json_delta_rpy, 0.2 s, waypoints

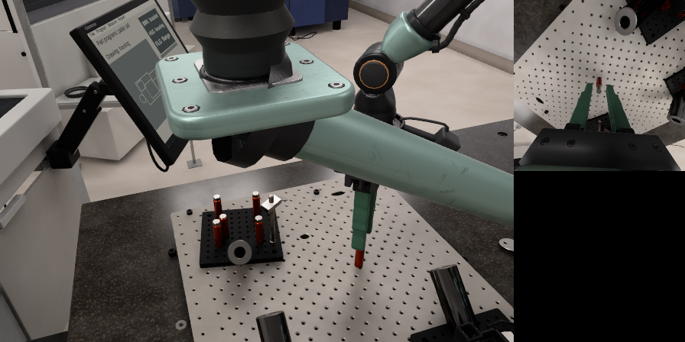R 229 250 64, -1 -1 -100, -74 68 0, 26. Camera -159 494 454, 82 -21 -54, -28 -96 -5

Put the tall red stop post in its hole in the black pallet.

{"arm": {"position": {"x": 0.1, "y": 0.0, "z": 0.1}, "grip": 0.00}}
